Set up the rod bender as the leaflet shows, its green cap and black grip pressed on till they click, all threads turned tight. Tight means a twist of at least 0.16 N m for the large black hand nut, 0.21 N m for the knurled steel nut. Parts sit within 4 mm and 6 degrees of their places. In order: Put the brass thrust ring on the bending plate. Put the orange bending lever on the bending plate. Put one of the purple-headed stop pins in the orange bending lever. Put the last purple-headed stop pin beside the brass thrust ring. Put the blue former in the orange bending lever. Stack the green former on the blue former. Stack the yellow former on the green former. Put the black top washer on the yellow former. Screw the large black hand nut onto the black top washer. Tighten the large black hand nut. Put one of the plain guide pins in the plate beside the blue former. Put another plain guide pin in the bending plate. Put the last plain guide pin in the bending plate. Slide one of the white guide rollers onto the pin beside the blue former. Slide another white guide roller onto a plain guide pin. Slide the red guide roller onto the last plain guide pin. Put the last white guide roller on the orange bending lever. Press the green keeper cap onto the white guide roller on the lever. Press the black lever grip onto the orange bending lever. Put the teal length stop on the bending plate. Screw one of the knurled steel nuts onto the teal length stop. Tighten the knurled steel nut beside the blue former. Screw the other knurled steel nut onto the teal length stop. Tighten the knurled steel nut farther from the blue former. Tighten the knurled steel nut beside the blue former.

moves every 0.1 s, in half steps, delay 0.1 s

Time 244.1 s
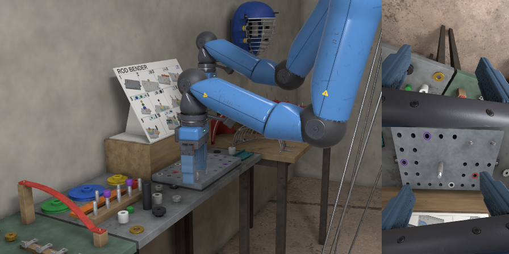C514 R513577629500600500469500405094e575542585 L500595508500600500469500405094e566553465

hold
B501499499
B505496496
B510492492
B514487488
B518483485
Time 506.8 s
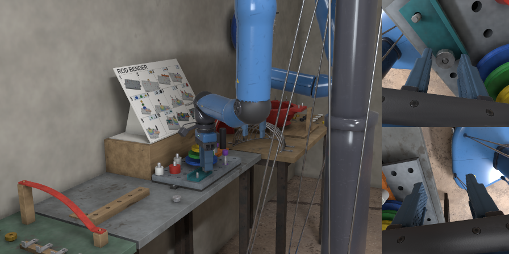C514 R556606643500600500587500450058e630553612 L510625610500600500471500596038e540557536

L500480500500498500500
L493470488500492500505
L484466470500484500500
L472474448500480500500
L459488427500480500500
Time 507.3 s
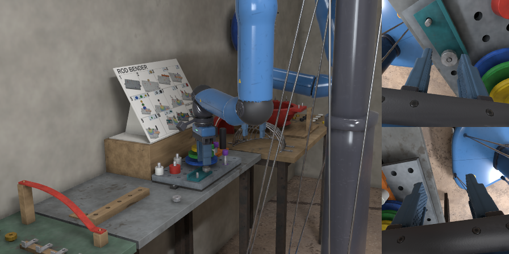C514 R556606643500600500587500450058e630553612 L507618603500600500461500592043e542557532

L452502417500482500500
L451512415500486500500
L453516416499488502500
L453520416499488502500
L453522419499488502500
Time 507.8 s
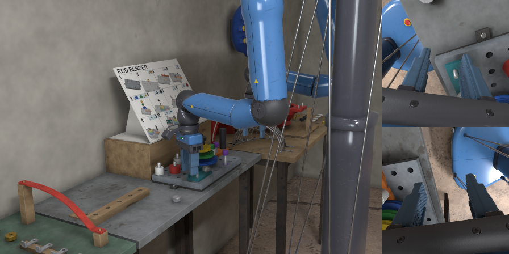C514 R556606643500600500587500450058e630553612 L494621580500600501448500586043e552556525

L456524425499486502500
L465522441499484502500
L478518464499486502500
L489512483499490502500
L496506495
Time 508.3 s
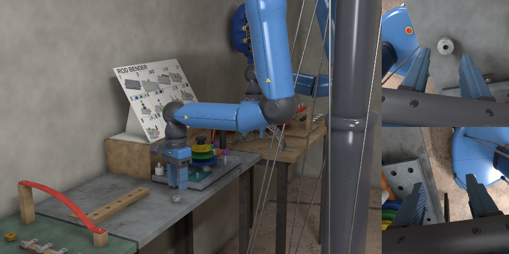C514 R556606643500600500587500450058e630553612 L486626566500600501438499578043e555556528

hold
L500500500
hold
L500504500
L498512499498502499500
L498520499498506499500
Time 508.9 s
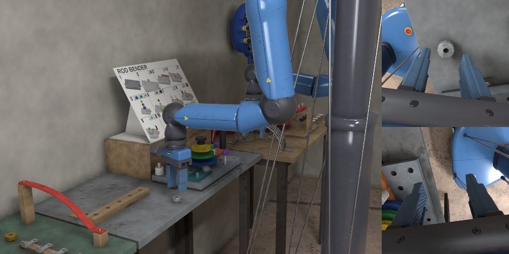C514 R556606643500600500587500450058e630553612 L486627566500600500438499578043e555556528

L497530501498506499500
L498532499500504500500
L500524500
L500514500
hold
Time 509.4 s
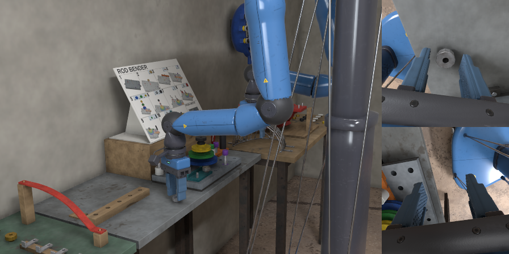C514 R556606643500600500587500450058e630553612 L485635566500600500441500581043e553556529

hold
L500498500500500500460
L500500500500502500460
L500500500500502500460
hold
